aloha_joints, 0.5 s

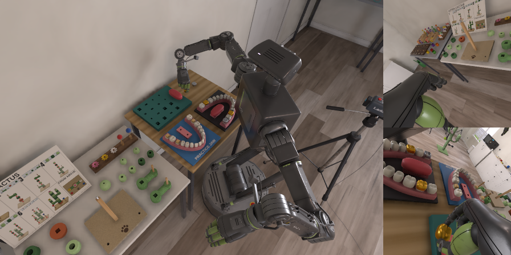R joints 96 92 -109 94 127 -80 -99, 314 -442 96, 0 1 -100, -6 100 1, 16, tips 15 26 124, 15 68 126, 7 45 62, -10 43 56, -22 42 50. L joints -24 77 68 112 87 -99 10, 333 485 328, 0 0 -100, -100 0 0, 96, tips 15 12 123, 21 -106 124, 4 -106 125, -13 -107 122, -28 -104 102. Torso joints 407. Base. Camera 487 647 1124, -12 -59 -80, -98 18 1
[-0.412, 1.347, 1.194, 1.957, 1.516, -1.729, 0.179, 1.00, 0.015, 0.012, 0.123, 0.021, -0.106, 0.124, 0.004, -0.106, 0.125, -0.013, -0.107, 0.122, -0.028, -0.104, 0.102, 1.669, 1.601, -1.906, 1.633, 2.219, -1.397, -1.731, 0.17, 0.015, 0.026, 0.124, 0.015, 0.068, 0.126, 0.007, 0.045, 0.062, -0.010, 0.043, 0.056, -0.022, 0.042, 0.050, 0.407, 0.000, 0.000, 0.000]

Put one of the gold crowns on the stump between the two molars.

[-0.408, 1.347, 1.191, 1.957, 1.516, -1.730, 0.179, 1.00, 0.015, 0.012, 0.123, 0.021, -0.106, 0.124, 0.004, -0.106, 0.125, -0.013, -0.107, 0.122, -0.028, -0.104, 0.102, 1.644, 1.375, -1.897, 1.744, 2.152, -1.562, -1.986, 0.01, 0.016, 0.037, 0.121, 0.017, 0.058, 0.122, 0.007, 0.044, 0.063, -0.010, 0.042, 0.056, -0.021, 0.041, 0.051, 0.407, 0.000, 0.000, 0.000]
